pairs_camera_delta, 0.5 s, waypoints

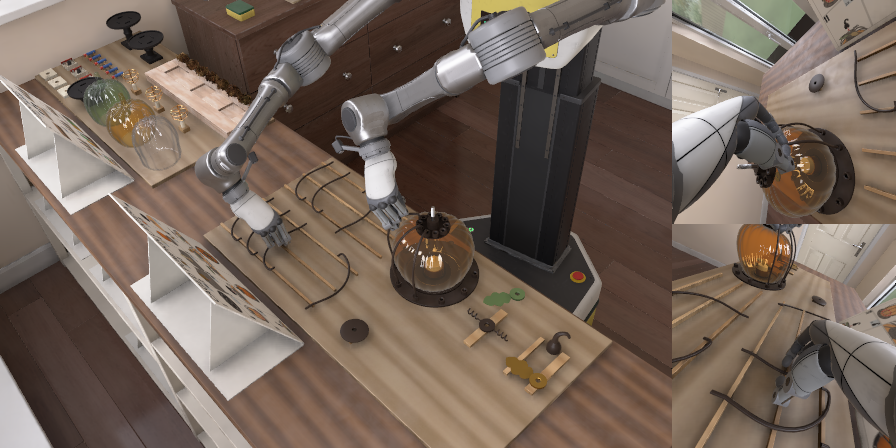R -134 33 1587, 29 57 77, 61 50 -61, 7, tips 17 34 123, 18 68 124, 6 47 80, -11 43 71. L 132 -6 1388, 51 65 56, 14 -70 70, 0, tips 19 -44 122, 19 -60 123, 7 -47 70, -11 -40 66. Base. Camera 1903, -10 -72 -69

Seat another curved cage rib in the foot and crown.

R: position x=+0 y=+0 z=+0 grip=-1 thumb thumb_x=+0 thumb_y=-1 thumb_z=+0 index index_x=+0 index_y=+0 index_z=+0 middle middle_x=+0 middle_y=+0 middle_z=+0 ring ring_x=+0 ring_y=+0 ring_z=+0 | L: position x=+1 y=+9 z=+8 rotation rx=+0.2 ry=+0.3 rz=-0.4 thumb thumb_x=+1 thumb_y=-9 thumb_z=-3 index index_x=+2 index_y=+9 index_z=-4 middle middle_x=+0 middle_y=+0 middle_z=+1 ring ring_x=+0 ring_y=+0 ring_z=+0 | base forward=-1 left=-1 turn_left=+0.0
